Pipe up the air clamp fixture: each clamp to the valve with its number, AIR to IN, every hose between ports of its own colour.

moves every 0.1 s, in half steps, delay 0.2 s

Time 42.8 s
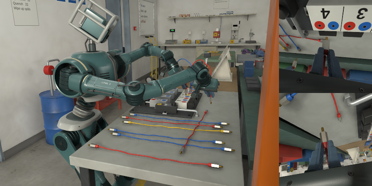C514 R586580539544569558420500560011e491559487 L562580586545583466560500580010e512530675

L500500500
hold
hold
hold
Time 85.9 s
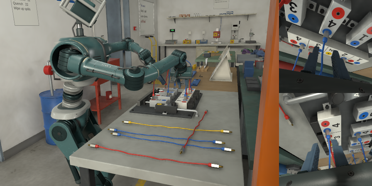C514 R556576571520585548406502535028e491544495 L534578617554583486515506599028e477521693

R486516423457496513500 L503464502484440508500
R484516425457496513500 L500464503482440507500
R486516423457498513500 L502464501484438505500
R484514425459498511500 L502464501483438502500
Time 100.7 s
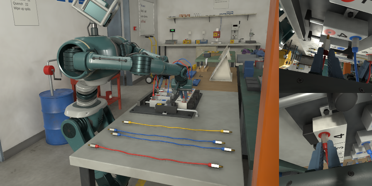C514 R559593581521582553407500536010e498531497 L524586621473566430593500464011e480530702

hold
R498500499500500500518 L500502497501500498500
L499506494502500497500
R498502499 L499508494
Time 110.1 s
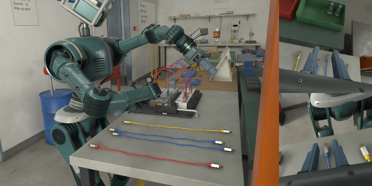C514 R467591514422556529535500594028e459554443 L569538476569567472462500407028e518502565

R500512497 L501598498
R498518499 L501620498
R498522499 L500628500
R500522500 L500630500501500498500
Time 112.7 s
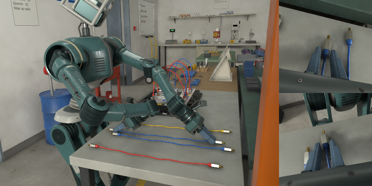C514 R465610513422556529535500594014e456562445 L571609474569567473463500407016e512544555

hold
hold
hold
R503488500 L499482502499498502500
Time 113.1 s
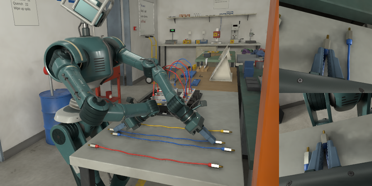C514 R465610513422556529535500594011e456562445 L571609474569567473463500407010e512544555

R504470501500498497500 L498460503496496502500
R508442503502494491500 L497424510491488506500
R508418506504490485500 L498394516483480512500e544438538
R511398509507486480500e520448487 L500374520478474519500e542428544
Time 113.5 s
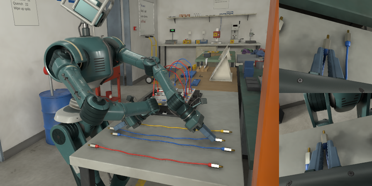C514 R465607513422556528534500594010e456561444 L571605474569567473464499407011e514541556

R513390510508484476500e527428488 L500368523474470521500
R513386513508482473500e530416490 L499364524473468519500
R512386514509482472500e528422499 L499364524473466519500
R515386514509482472500e525432504 L500366523474466521500
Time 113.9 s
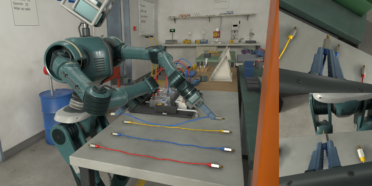C514 R468587514429566524524491597010e460550442 L571581479566571474483481403011e522526565

R515386514511482473500e524428508 L499368524474468521500
R517388518509480472500e524410511 L500372536471466521500
R523392525510480470500e526410522 L500378550470464523500
R536406545510480467500e537426541 L500404578470462523500
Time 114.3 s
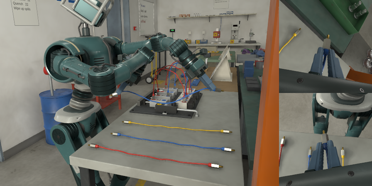C514 R471563517442579520508481598010e466534442 L570552484561575475510462408011e525512571

R551426564511478466500e548442559 L498436604470462523500
R566454581510478467500e554458571 L500466626470464523500
R572478593510480470500e552470577 L500488636471466521500
R574494597510482470500 L500502638474468521500
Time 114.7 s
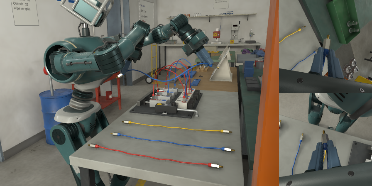C514 R478543526459590518488475596010e474517450 L570531500555579474541447426011e528503587

R577502597509482469500 L500504636474468521500
R579504598510482470500 L498504637474468521500
R576504598510484470500 L498504637474468521500
R576502598510484470500 L498504637474468521500e463528628
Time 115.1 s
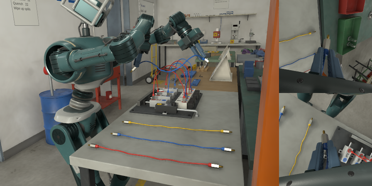C514 R494540546477595520468473591010e484512468 L569530528550581470564442450011e531507616

R579502598509482469500 L498504637474468521500e449524622
R579508598509482469500 L498502637474468521500
R577516597510482467500 L498500637474468521500
R572538587511480466500 L500504636474468521500
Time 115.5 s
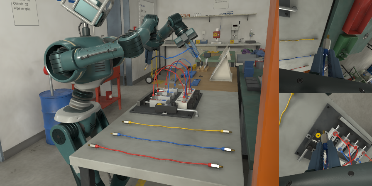C514 R510540567494597524451476584010e490509486 L569530557546582465581446479011e524512644

R561564575512478464500 L499510633474466521500
R546590552512478464500 L500538621470464523500
R533608533511480466500 L500568606467462523500
R522618517509482469500 L498600574470462523500
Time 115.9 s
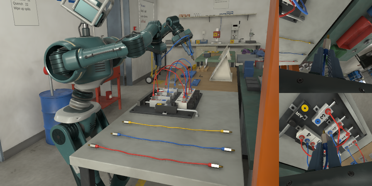C514 R524547586513594532434484574010e492513499 L569531586542581459590458510011e508520665

R514618511508484473500 L499620544473464522500
R510610507509486479500 L499632527474466521500
R508598506507490485500 L499634522477468517500
R502570504 L499630517479474514500
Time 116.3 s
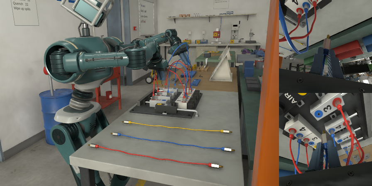C514 R529571592529586541422496563010e493526496 L568550602541578452588480542011e491525677

R500544500500500497500 L499618512483480512500
R501520498 L500588507490488507500
L500556503
L499526502
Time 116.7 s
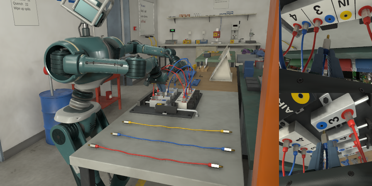C514 R530586593533583545419500559010e492534495 L568578606541575448579498561011e486526679

hold
L500500500
hold
hold
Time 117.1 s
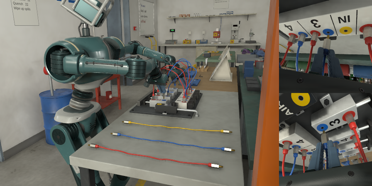C514 R530587593533583545420500559010e492534495 L568585606542574448578500562011e487527679

hold
L502504494
L503508492
L502510494
L501508498
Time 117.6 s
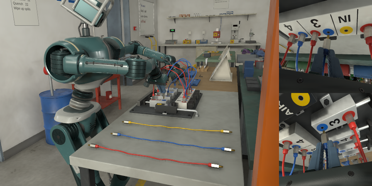C514 R530587593533583545420500559010e492534495 L569586606541574448578500562011e487527679

L500508500
L500510500
L500516500
L500520500
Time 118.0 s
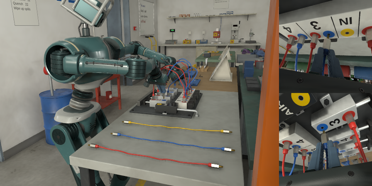C514 R530587593533583545419500559010e492534495 L569588605541574448578500562011e488527678

L500526500
L500532500
L499536502
L496544502
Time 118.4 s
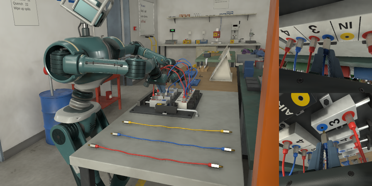C514 R530587593533583545419500559010e492534495 L569590605542573447578500562011e489528678

L496552502
L496554502
L496556502
L496552502
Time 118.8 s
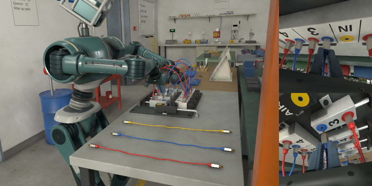C514 R530587593533583545419500559010e492534495 L569591605545571446578499563011e489528678

L497528500
L497506500
L497500500
hold
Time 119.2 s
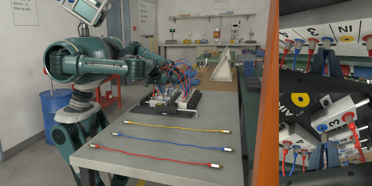C514 R530587592533583545420500559010e492535495 L569592605544572446578499563011e489528678

L498498499
hold
L498498499500500500517
R500506497
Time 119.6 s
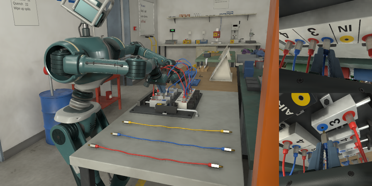C514 R530587593533583545420500559010e492534495 L569592605542574448578500562011e489528678

R499510494
R499512494
R501514498 L500502500
R500516500
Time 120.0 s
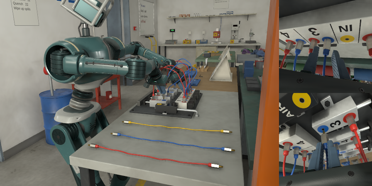C514 R530588592533583545420500559010e492535495 L569591605542574448578500562028e489528678

R499518502
R500522500
R500528500 L500498503
R500534500 L496486509
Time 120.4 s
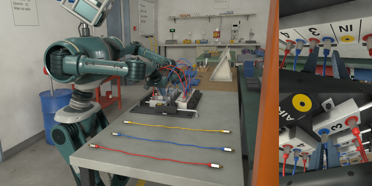C514 R530591592534583545420500559010e492536495 L569591605542574448578500562028e489528678

R498536499 L488468519
R498544496 L479444531
R498550496 L472428539
R498550496 L477434533
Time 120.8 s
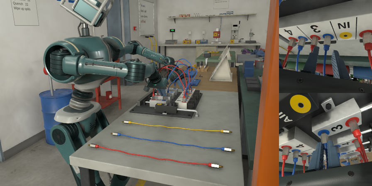C514 R531592592535581547419501559010e492538494 L566586608542574448578500562028e486527679

R500536497 L488454519
R498518499 L497478508
R498500499
R500496500
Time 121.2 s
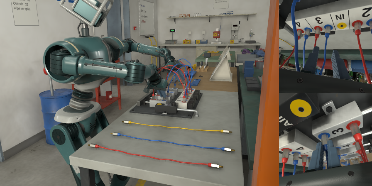C514 R530594592535581547419501559010e492539494 L562574613542574448578500562028e477523682

hold
hold
hold
R500496500500500500518
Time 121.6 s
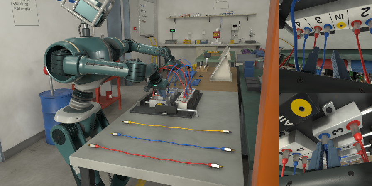C514 R530594592533583545419500559010e492537495 L562574614542574448578500562028e476523682

hold
hold
hold
L500498500
R496494495 L501484496504504498500
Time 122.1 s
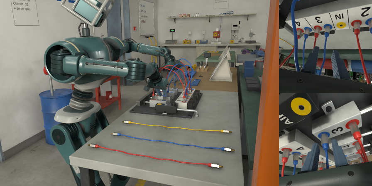C514 R530593592533583545419500559028e492537495 L562574613542574448578500562028e476523682

R493482490 L503466490509510494500
R488466483 L505434476519520489500
R483452477499502504500 L508404466525530484500
R476436469496510515500 L510390454530538480500
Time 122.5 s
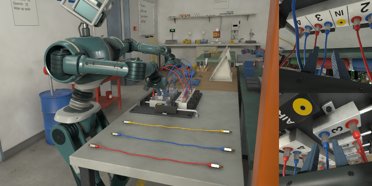C514 R530591591533583545419500559028e492536494 L562570613541575449580497560028e477523682

R471432463492516527500 L512392441533540477500
R466444459489520534500 L517412422537542475500
R464460455489522537500 L521436403537542475500
R460476450488524539500 L525466385535542477500
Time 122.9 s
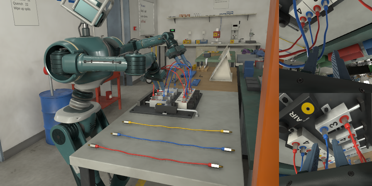C514 R525579585527587540424494564028e492528489 L564549604540580455590473534028e489525678

R457488444488524539500 L528488375533540477500
R453496444488524539500 L527500369533540477500
R452500441488524539500 L527502369533540477500
R451500440488524539500 L527502369533538477500e567466393
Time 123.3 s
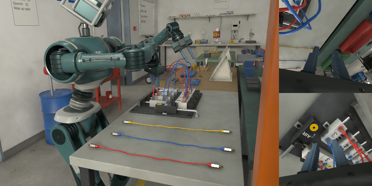C514 R517573574508595529439481577028e491524485 L569540581543583464588453496028e513526661

R451500440488522539500 L527502369533538477500e554458390
R449500441488522539500 L528500371531538476500
R451500440488524539500 L528502371533540477500
R452498441488524539500 L528502371533540477500
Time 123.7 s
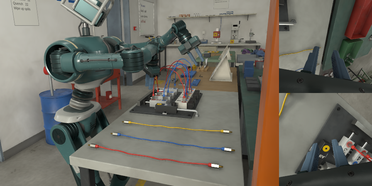C514 R506572561485596522460474588028e490524478 L575539553548583471573444460028e529520637

R451500442488522539500 L527504372533540477500
R454504445488522539500 L525516378534540476500
R458508450488524539500 L525534388534542476500
R462518458488524539500 L521564413535544474500
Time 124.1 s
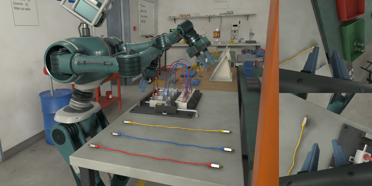C514 R496572548462591518484474595028e487527470 L581540526554581477547449428028e534516609

R467526464488524539500 L517592438535544474500
R477538475488522539500 L512616461534542476500
R482550484488522539500 L507628478531540476500
R486564489488524539500 L505634486531540476500
